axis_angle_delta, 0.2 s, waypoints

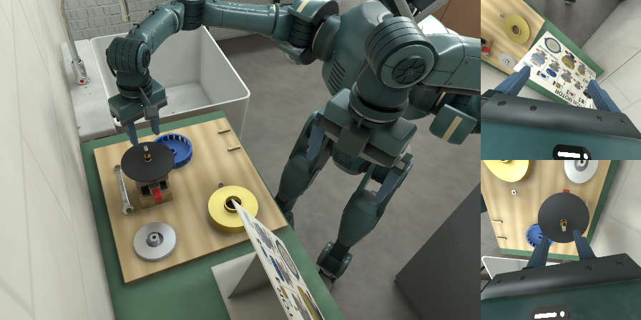R 537 -303 230, -1 1 -100, 100 -8 -1, 47. L 471 134 413, 0 0 -100, 0 100 0, 110. Base. Camera 866 233 839, -52 -40 -75, -66 74 6

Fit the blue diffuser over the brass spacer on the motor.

right position: -3.3 -2.0 -0.7; rotation: -0.91 -0.38 -0.16 0.3
left position: 0.0 0.0 0.0
base: -0.1 0.0 0.0
